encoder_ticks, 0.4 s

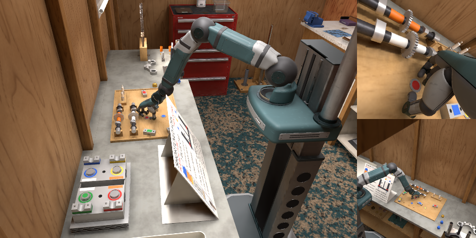R joints 33 66 91 -14 0, 582 -317 6, 0 0 -100, 84 -54 0, 23, tips 17 21 106, 17 73 108, 6 43 74. Torso joints 759. Base. Camera 533 873 846, -8 -81 -58, -100 9 2
2420,2798,3085,1890,2050,23,17,21,106,17,73,108,6,43,74,759,0,0,2048

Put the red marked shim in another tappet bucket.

2419,2803,3082,1887,2050,16,16,26,106,17,69,108,6,43,74,759,0,0,2048
